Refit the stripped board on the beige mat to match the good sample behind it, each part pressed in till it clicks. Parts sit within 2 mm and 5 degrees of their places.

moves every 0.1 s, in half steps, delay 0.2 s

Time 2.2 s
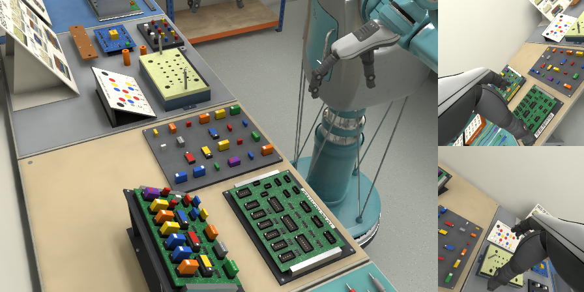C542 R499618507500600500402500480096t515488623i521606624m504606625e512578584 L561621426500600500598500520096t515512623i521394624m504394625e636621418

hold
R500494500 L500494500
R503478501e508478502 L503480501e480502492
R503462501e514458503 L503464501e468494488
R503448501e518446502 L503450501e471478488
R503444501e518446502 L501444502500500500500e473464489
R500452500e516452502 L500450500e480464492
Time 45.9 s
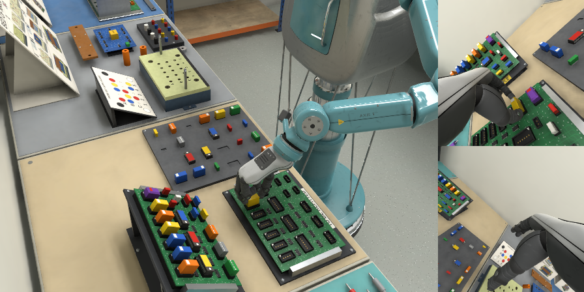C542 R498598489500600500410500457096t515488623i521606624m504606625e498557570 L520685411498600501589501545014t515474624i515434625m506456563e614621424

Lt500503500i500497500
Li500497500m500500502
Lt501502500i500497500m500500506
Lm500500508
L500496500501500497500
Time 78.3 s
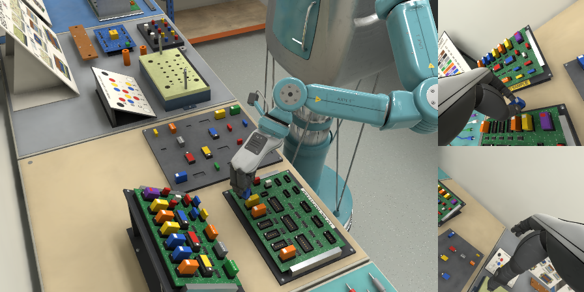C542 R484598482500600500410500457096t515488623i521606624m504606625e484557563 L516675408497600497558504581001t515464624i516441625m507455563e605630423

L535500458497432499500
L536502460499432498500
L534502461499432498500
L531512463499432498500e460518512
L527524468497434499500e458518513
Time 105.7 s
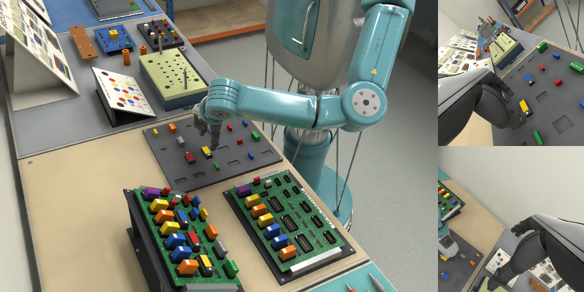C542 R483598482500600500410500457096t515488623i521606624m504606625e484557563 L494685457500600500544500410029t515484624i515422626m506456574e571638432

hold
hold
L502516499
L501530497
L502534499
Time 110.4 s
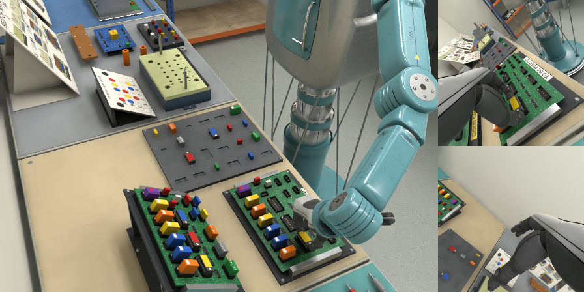C542 R484598482500600500410500457096t515488623i521606624m504606625e484557563 L546686385500600501543501410020t515478624i515430625m506455563e590622418

L498504501
L498506501
L500506500
L500506500
L500506500
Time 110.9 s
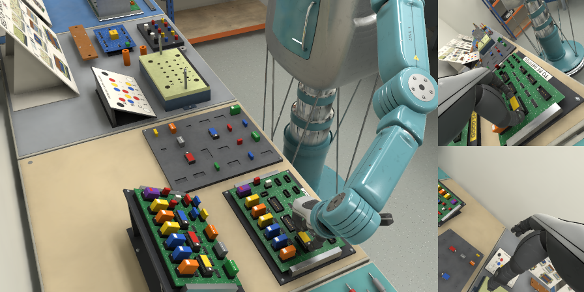C542 R484598482500600500410500457096t515488623i521606624m504606625e484557563 L546687386500600501542501409020t515478624i515430625m506455563e589622418

hold
L500502500
L500502500502500499500
hold
hold
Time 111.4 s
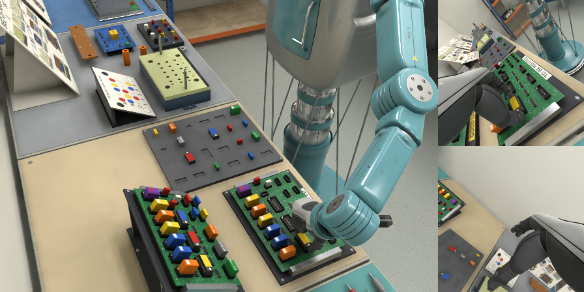C542 R484598482500600500410500457096t515488623i521606624m504606625e484557563 L546687386500600502542501409020t515478624i515430625m506455563e588622418

Lt500491498i501510498
Lt500497500i500503500
Lt500501500i500499500
Lt500501500i500499500
Lt500502500i500498500
Lt500502500i500498500
Lt500504500i500497500
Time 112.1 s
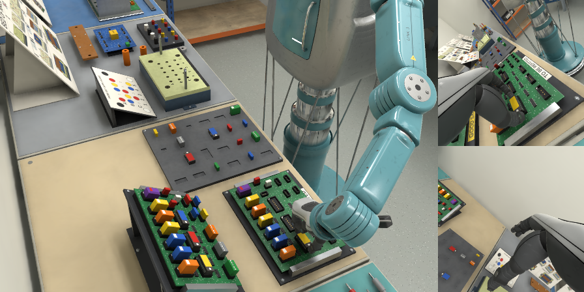C542 R484598482500600500410500457096t515488623i521606624m504606625e484557563 L546688386500600502542502409024t515480624i515428625m506455563e587622418

Lt500502500i500496500m500500502
Lm500501506
Lm500502507
L500496500497500499500m500501507
L499480498492500498500m500500506
L503464493487500494500
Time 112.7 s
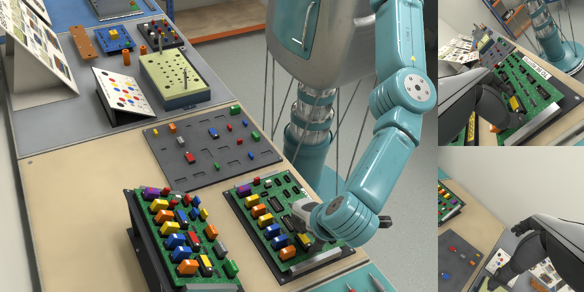C542 R484598482500600500410500457096t515488623i521606624m504606625e484557563 L546688386500600502542502409027t515483624i515424625m506457569e588622418

L512472478483498492500
L520490461481498493500m500500501
L515506469488500496500t500501500m500500501
L506514487
L501520497
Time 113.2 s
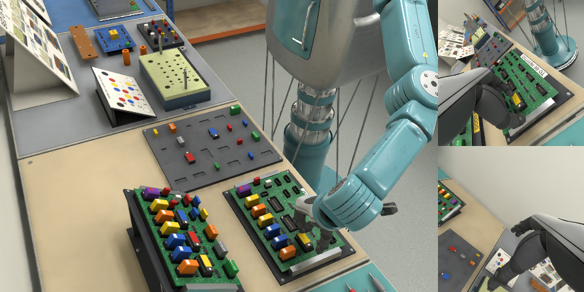C542 R484598482500600500410500457096t515488623i521606624m504606625e484557563 L549683380505599488543487410028t515483624i515424625m506457574e593620417

L499524498
L499532496499500498500i500499500
L501540494i500497501
L503538493
L505538492i499495502
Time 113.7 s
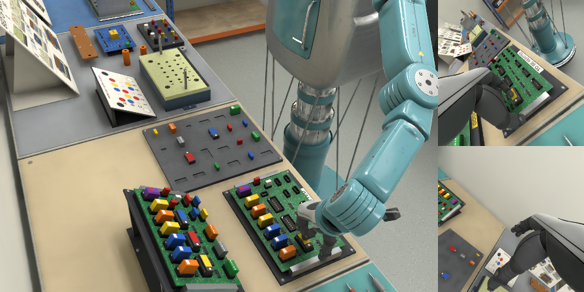C542 R484598483500600500410500457096t515488623i521606624m504606625e484557563 L549685379504599489542488410027t515483624i516426624m506457574e590620417

Li499494502
Li498493502
L503532493t500497500i499498502
L500502500t500495501i499502502e528496496
L497472514495500496500t500495500
